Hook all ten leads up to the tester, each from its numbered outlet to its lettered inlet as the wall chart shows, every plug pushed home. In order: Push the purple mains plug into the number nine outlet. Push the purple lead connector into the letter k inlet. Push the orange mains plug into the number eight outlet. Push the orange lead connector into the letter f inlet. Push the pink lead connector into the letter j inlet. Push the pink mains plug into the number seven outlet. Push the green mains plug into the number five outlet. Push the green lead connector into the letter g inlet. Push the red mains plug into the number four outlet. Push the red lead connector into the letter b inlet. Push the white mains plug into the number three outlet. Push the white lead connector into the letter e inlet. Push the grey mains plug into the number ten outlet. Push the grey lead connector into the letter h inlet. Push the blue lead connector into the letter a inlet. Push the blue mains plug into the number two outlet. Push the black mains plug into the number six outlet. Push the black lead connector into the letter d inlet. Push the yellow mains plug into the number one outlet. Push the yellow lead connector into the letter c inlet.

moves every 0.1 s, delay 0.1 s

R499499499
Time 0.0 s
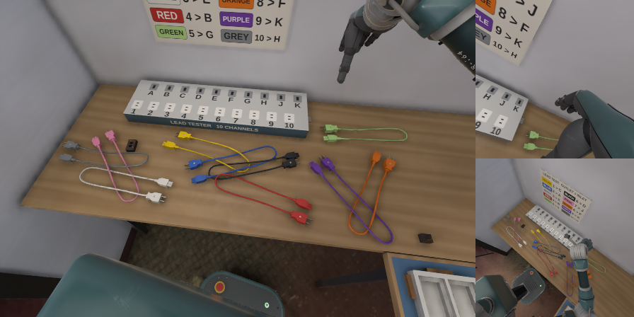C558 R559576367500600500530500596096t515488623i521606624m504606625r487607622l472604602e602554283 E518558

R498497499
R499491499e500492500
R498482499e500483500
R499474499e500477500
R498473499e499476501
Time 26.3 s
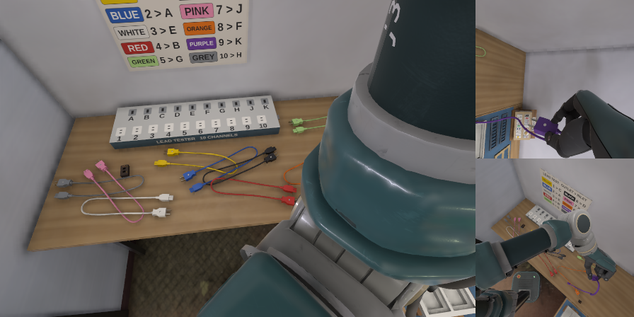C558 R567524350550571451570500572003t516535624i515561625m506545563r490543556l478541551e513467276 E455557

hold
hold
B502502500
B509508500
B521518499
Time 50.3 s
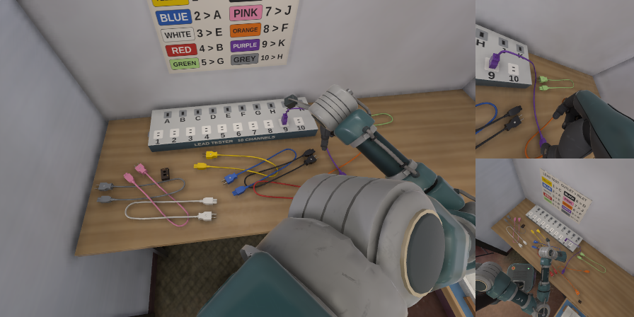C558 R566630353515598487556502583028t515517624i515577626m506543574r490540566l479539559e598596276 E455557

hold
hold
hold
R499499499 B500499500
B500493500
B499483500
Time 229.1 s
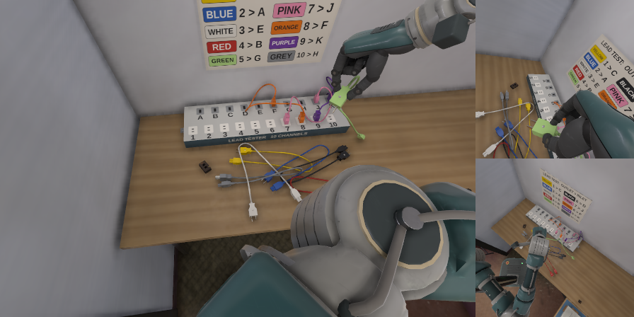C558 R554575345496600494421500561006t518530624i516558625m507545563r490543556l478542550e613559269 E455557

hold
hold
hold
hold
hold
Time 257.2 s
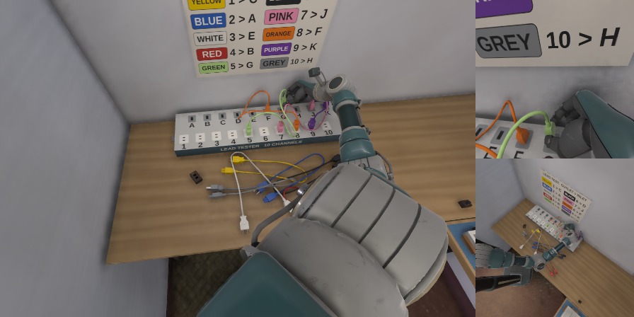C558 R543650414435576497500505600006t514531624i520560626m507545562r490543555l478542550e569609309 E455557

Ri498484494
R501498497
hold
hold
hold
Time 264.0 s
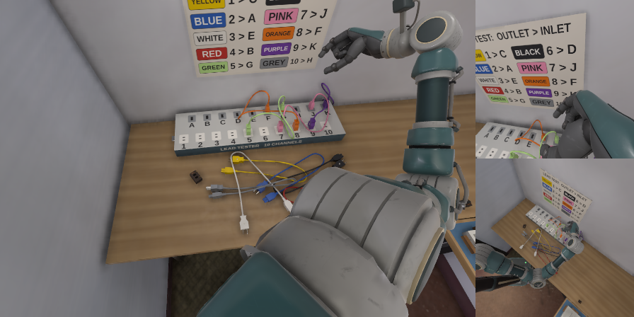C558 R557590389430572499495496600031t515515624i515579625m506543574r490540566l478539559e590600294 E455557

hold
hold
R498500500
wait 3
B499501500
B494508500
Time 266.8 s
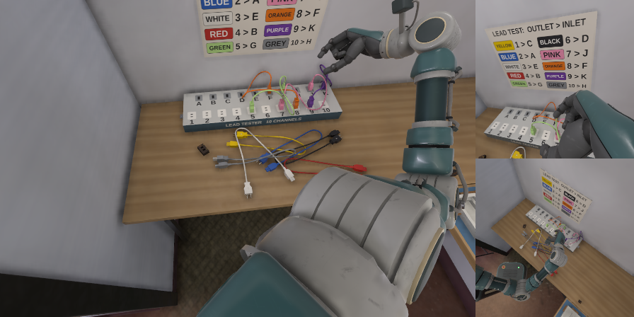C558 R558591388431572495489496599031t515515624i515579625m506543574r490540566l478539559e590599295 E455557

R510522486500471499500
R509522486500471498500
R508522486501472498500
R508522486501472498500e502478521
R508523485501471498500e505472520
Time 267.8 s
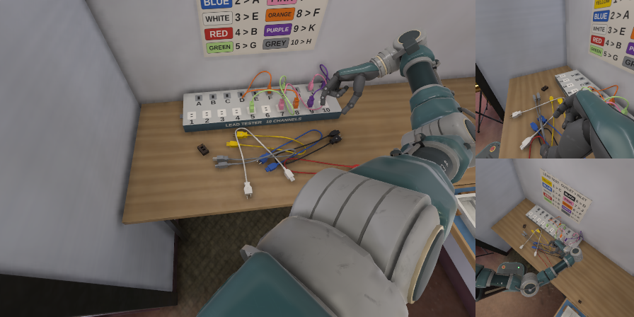C558 R569615371469574440410497543031t515515624i515579625m506543574r490540566l478539559e591578313 E455557

R508524481502472499500e487484523
R508524479501472498500e487489519
R508524476501472499500e490493514
R508523474502472499500e496495507
R508524471502471500500e499495503
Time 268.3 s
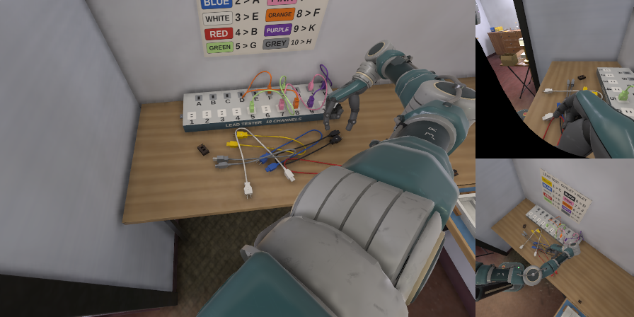C558 R576628363503575434400498494031t515515624i515579625m506543574r490540566l478539559e586570322 E455557

R509524470501471500500e500496502
R509525471501472500500
R509526473502472500500
R508527475502472500500
R508527481502472500500
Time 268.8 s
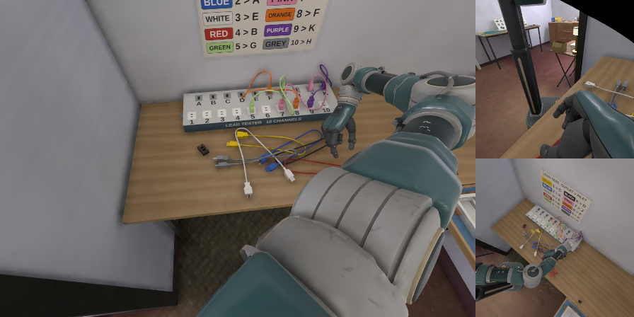C558 R582642350534577445416499446031t515515624i515579625m506543574r490540566l478539559e587567322 E455557

R507528487502472500500
R507528493502472500500
R506526496501474500500
R504516498501484500500
R501506498501494500500
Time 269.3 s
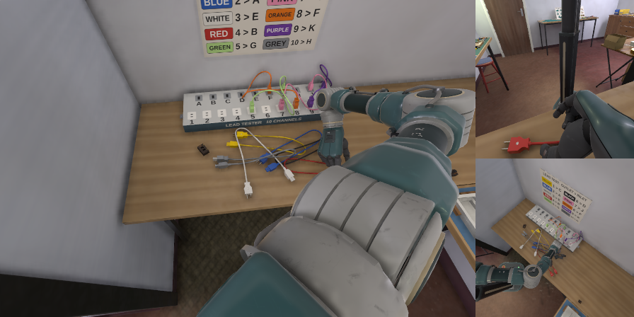C558 R588656346556577470453500412031t515515624i515579625m506543574r490540566l478539559e586573321 E455557

hold
R500499498500500500500
hold
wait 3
R500498498
R501498498
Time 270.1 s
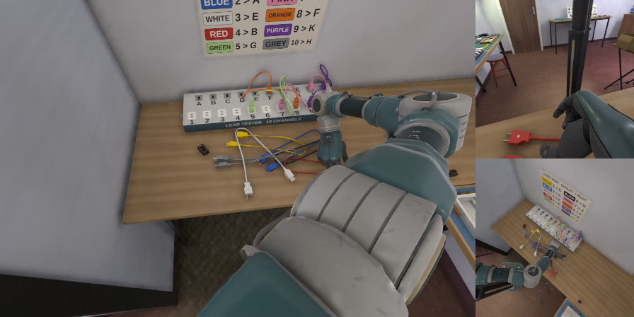C558 R588658346557578473457500409031t515515624i515579625m506543574r490540566l478539559e586574321 E455557

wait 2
R500499498
hold
R504502497t500506500i500495500
R512507495
R519511493500501500500i500495500
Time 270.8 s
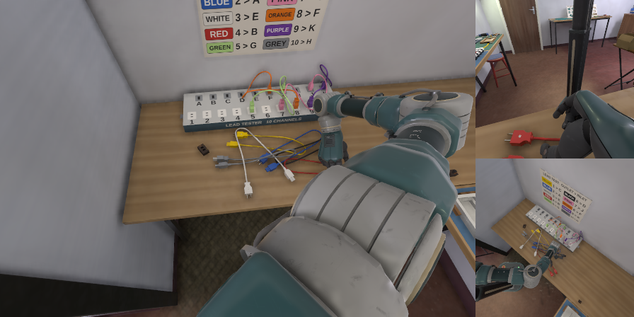C558 R589659345557578473457500410027t515517624i515577625m506543574r490540566l478539559e587574321 E455557

R521512493t500504500i500496500
R520512493t500504500i500496500
R518511494i500496500
R515510495t500504500i500496500
R510510496t500504500i500496500
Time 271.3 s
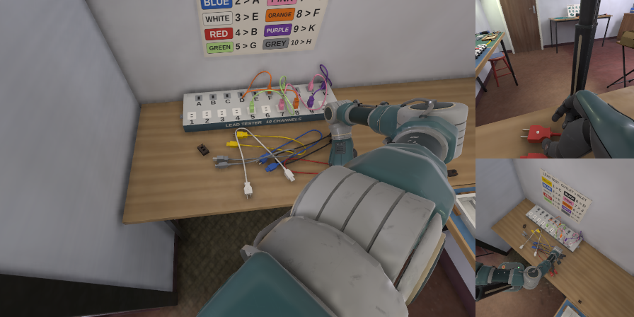C558 R600665343557578473457500410018t515524624i515570625m506543574r490540566l478539559e587578319 E455557

R506507497t500504500i500496500
R502503498t500504500i500496500
Rt500504500i500496500
Rt499505500i500495500
Rt499505500i500495500
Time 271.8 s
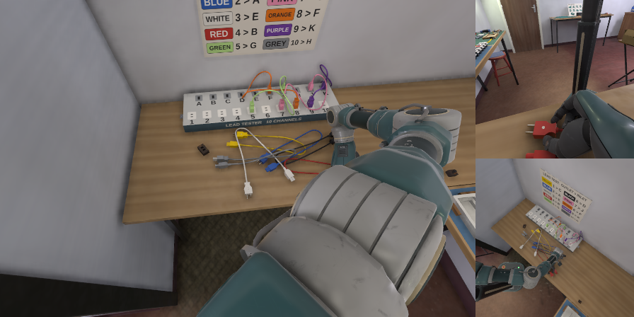C558 R602668343557578473457500410010t516529625i515565625m506543574r490540566l478539559e586581318 E455557

Rt499505500i500495500
Ri500499500
Rt500511497i502490497m500500499r500500499l501500499
Rt501521492i504480492m500500497r500500497l501500497
Rt501525490i504476490
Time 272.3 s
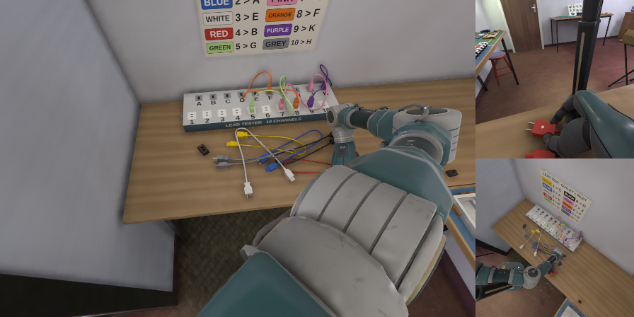C558 R602668343557578473457500410005t516532625i516561625m506543574r490540566l479539559e586580318 E455557

Rt500516494i502484494m500500497r500500497
Rt500511496i501488496m500500497r500500497l501501498
Rm500500497l501501498
Rm500500497r500500497l500501498
Rm500500497r500501497l500500498
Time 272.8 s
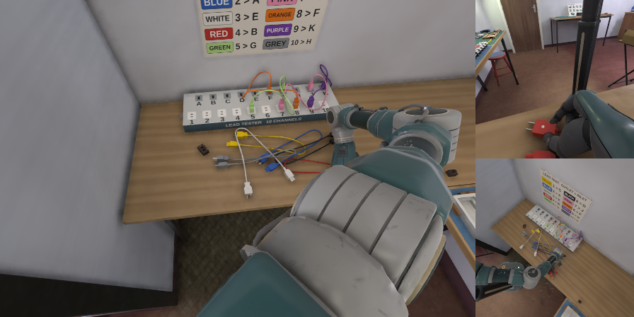C558 R602668342557578473457500410004t516533624i516561625m506544569r490540561l479540555e586581318 E455557

hold
Rm500500497r500501497l500501498
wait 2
R500499499m500501498r500501498l500501499
hold
R499499499
hold
R499496499500501501500
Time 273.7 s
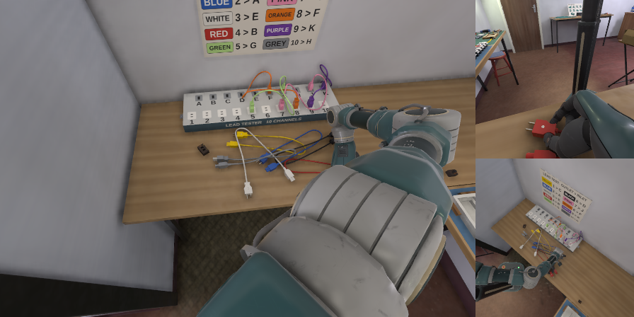C558 R602668343557578473457500410005t516533624i516561625m507545563r490542556l478542551e586581318 E455557

R499483499501502501500
R497469501501505501500
R490459506502511503500t501513496i501487495r500501500
R484457512503517505500t501512497i501488496
R480457519505521506500t501513496i501487496e500469510
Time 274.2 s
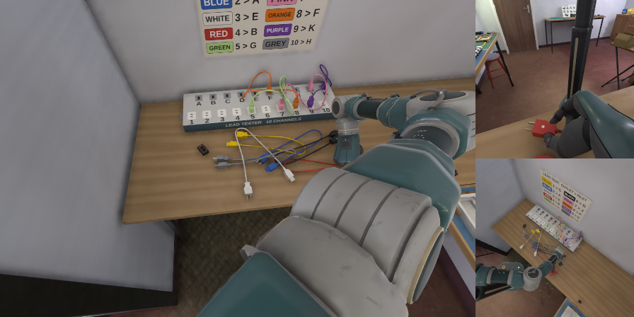C558 R600658344552579470450500414005t516532624i516561625m507545563r490542556l478542551e589570320 E455557

R478459523506523507500t502518494i503484494e501478504
R477459525506524507500t502521492i504481492e505495494
R477458524507525507500t502523491i504478490e510509486
R476456521508525506500t502526489i504475488e512511482
R475454518509525505500t502526489e513510480
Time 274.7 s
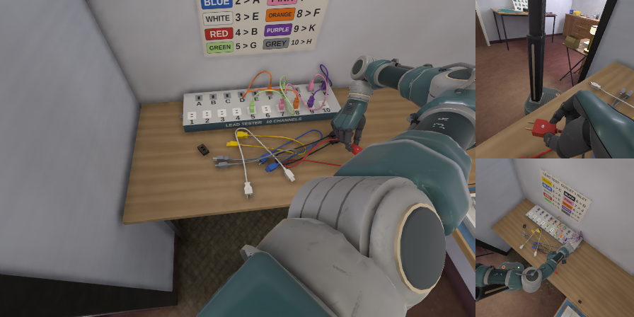C558 R588637357528588462420500441004t517533624i517560625m507545563r490543556l478542551e591562319 E455557

R474452513511523505500i505475489e514513477
R474449506512521505500e515515472
R475446498514518504500e515515468
R475443492515516503500e513515466
R473441487517515503500e509517470
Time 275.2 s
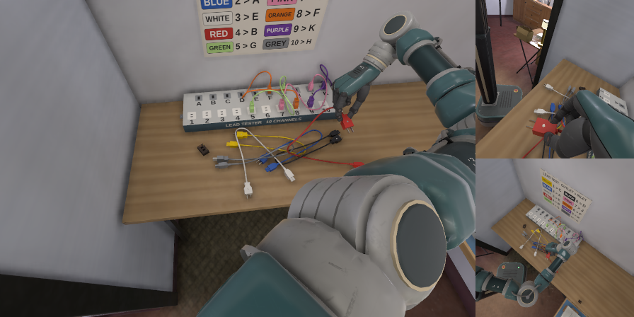C558 R574613363507596474403500476004t517534624i516560625m507545563r490543556l478542551e600569305 E455557

R472441485517514503500e506514475
R472441484517513502500e503511483
R472441484517512501500e501507491
R472442484518512500500e500504497
R471442484517513499500e500497503
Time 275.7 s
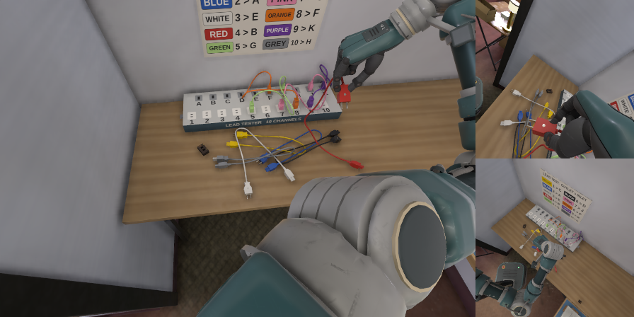C558 R560582358500600504400500500004t517534624i516560625m507545563r490543556l478542551e603576293 E455557

R471442484517513498500
R471442484517512498500
R470443485517512497500
R470444485516512496500
R478459489512509497500
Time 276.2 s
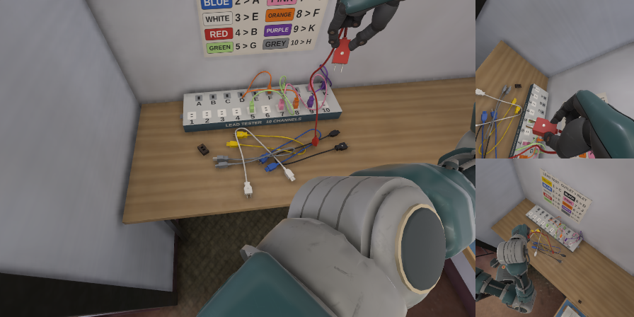C558 R546552351508593535403500522004t517534624i516560625m507545563r490543556l478542551e601571301 E455557

R489481495
hold
hold
R500500499500500500500
R499500498
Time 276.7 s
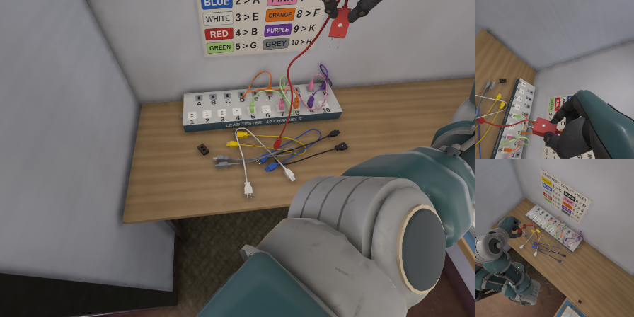C558 R541541349513589543405499530004t517534624i516560625m507545563r490543556l478542551e599564309 E455557

hold
hold
hold
hold
hold
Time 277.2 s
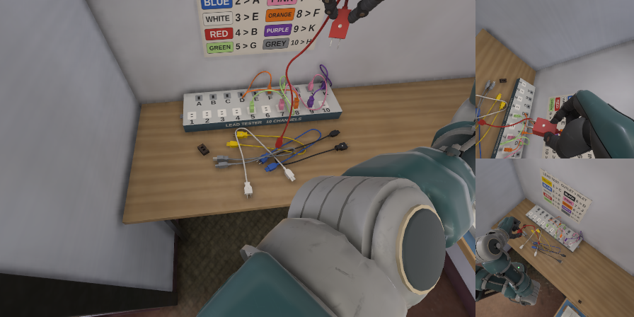C558 R541541349513589544405500530004t517534624i516560625m507545563r490543556l478542551e599564309 E455557

hold
hold
hold
hold
Rt501525490i505474488
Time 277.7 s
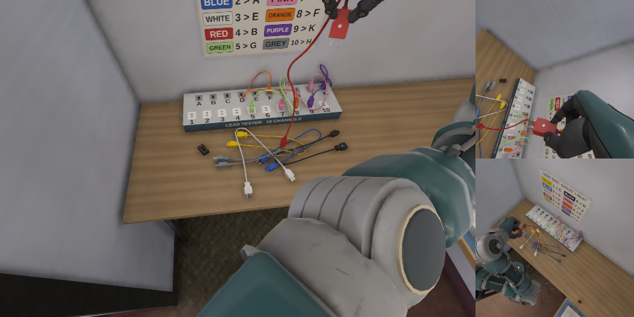C558 R541541349513589543405499530004t517534624i516560625m507545563r490543556l478542551e599564309 E455557

hold
hold
hold
hold
hold
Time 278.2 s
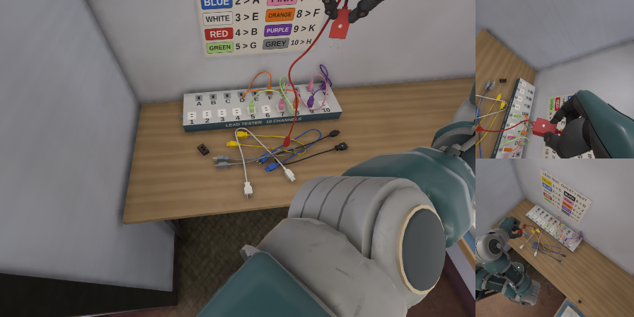C558 R541541349513589543405499530004t517534624i516560625m507545563r490543556l478542551e599564309 E455557

hold
hold
hold
hold
hold
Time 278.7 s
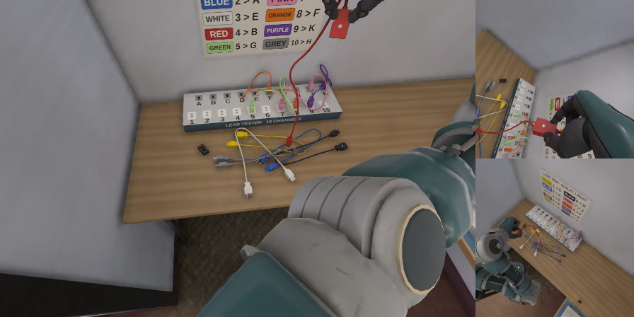C558 R541541349513589543405500530004t517533624i516560625m507545563r490543556l478542551e599564309 E455557

hold
hold
hold
hold
hold
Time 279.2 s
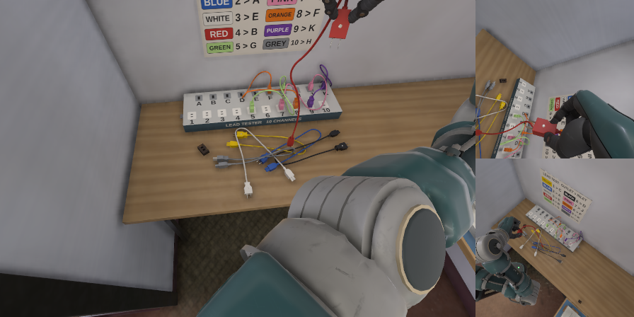C558 R541541349513589543405500530004t517533624i516560625m507545563r490543556l478542551e599564309 E455557

hold
hold
hold
hold
hold
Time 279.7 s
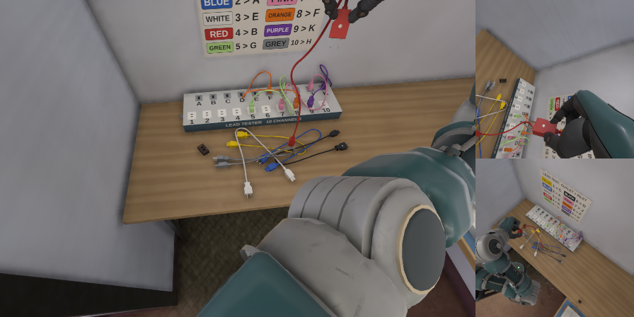C558 R541541349513589543405500530004t517533624i516560625m507545563r490543556l478542551e599564309 E455557

hold
hold
hold
hold
hold
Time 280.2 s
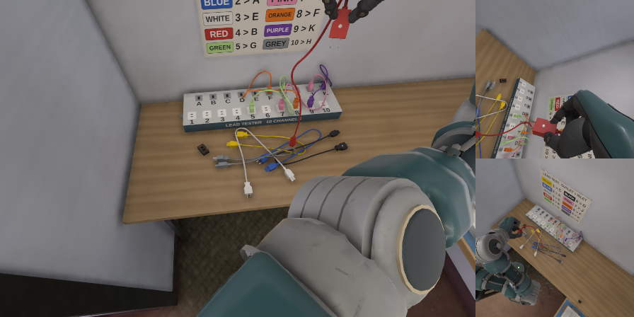C558 R541541349513589543405500530004t517533624i516560625m507545563r490543556l478542551e599564309 E455557

hold
hold
hold
hold
hold
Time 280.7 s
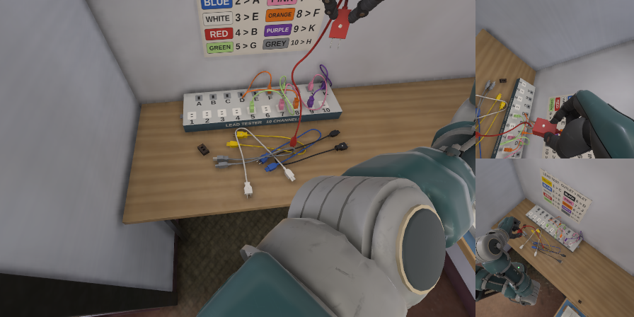C558 R541541349513589543405500530004t517533624i516560625m507545563r490543556l478542551e599564309 E455557

R517500479508494498500e507517480
R534504461515489495500
R539514457513489496500
R530527468504492498500e504542455
R519542484494495501500e503536447
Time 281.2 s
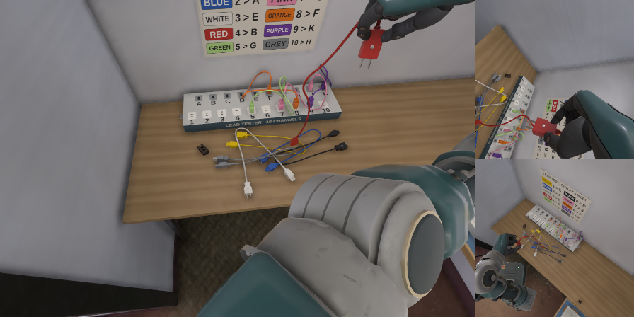C558 R553545337510581558402500518004t517533624i516560625m507545563r490543556l478542551e601575299 E455557

R510552495487499502500e500532450
R503556504484503503500t499518494i503480492m500501499l500500499
R498555512486506503500t500520493i504479491
R491551521491511503500t500523491i504476489
R486547529497515502500t502526489i505474488
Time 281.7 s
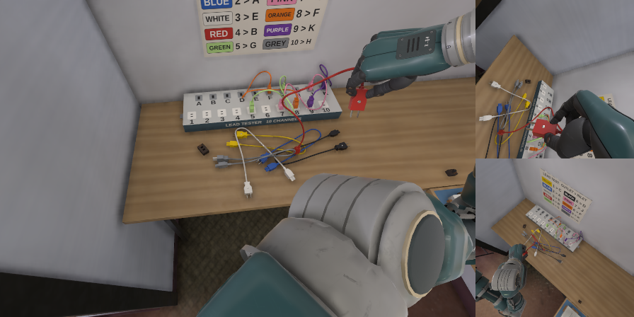C558 R557572337508592539402499521005t515533624i518560625m507546562r490543556l478542551e600591277 E455557

R481541538502518500500
R478536545506519499500t506526490e489516505
R472532548509520498500t507526490e489513514
R467530547510521497500
R460530541510521496500
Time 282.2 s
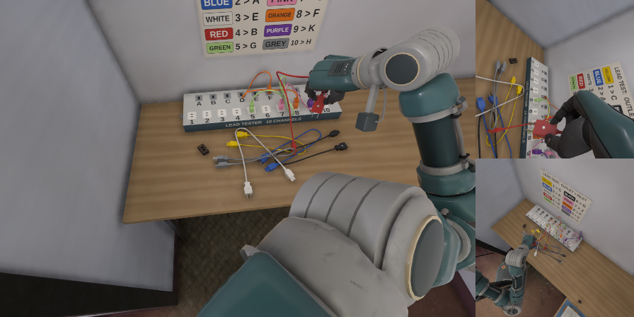C558 R547593357521589539414498551005t515532624i516559624m507546562r490543556l478542550e595600276 E455557

R455530535510521496500
R454528525510520496500
R456526516509518495500
R459525510508518495500t502527489i504476489m500500501e478501547
R464526507507518495500e465514541
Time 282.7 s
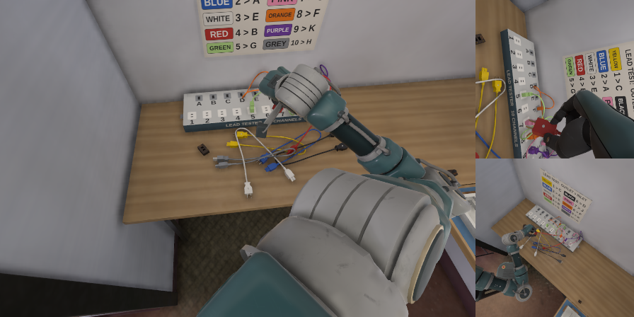C558 R526609370544580541437495577005t517532624i516559624m507546562r490543556l478542550e590599295 E455557

R466528505507519494500e451532529
R464532507506520493500e439538522
R461535512506522492500t504522492i500479491e431535520
R462534521506521491500t505520493i499480492
R466531529505518492500t506523491i499478490
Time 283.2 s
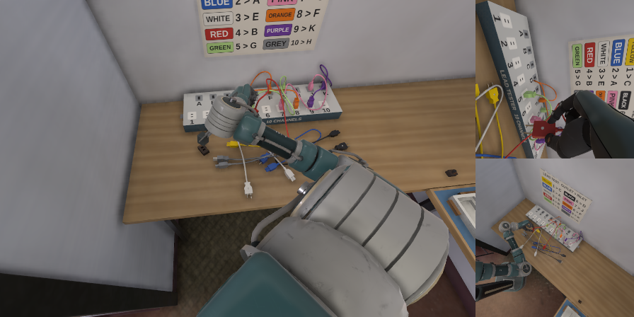C558 R509625375566569529468491594004t515533624i522559625m507546563r490543556l478542550e563613311 E455557

R474525537504513494500t506526489i500475488
R482520542503509496500t505527489
R489516544502505498500
R492513545t502526489i505476489
R495513541
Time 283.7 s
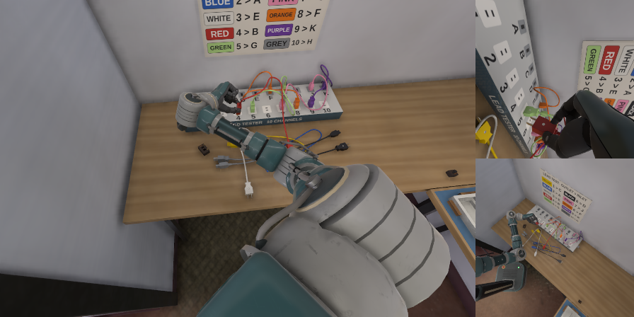C558 R498636395577561519485488598004t520533624i516559625m507546563r490543556l478542550e536616318 E455557

R497515534
R499518525t499525490i505475489
R500519518
R500514510
R501506503
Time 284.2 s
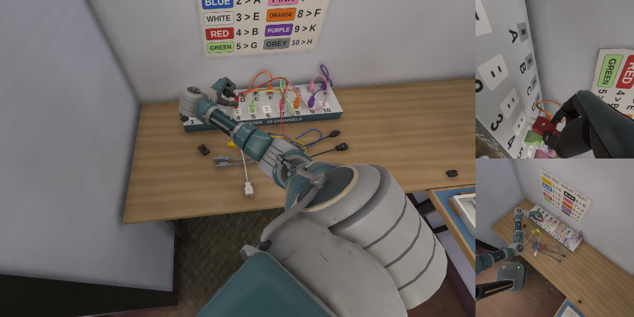C558 R496645409577561519485488598004t519533624i516560625m507546563r490543556l478542550e527613322 E455557

R501500500t498521492i504479491
Rt497512496i502487495m500500499
Rt497510497i502489496
hold
hold
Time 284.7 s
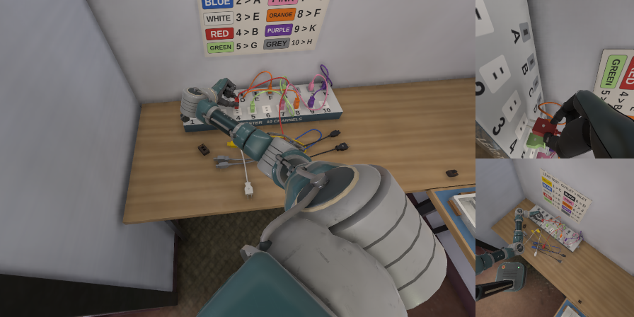C558 R496645410576562520485488598005t517532624i516560625m507546562r490543556l478542550e526613323 E455557

R501499499t500512496m500500501
hold
hold
hold
R502503499497503498500
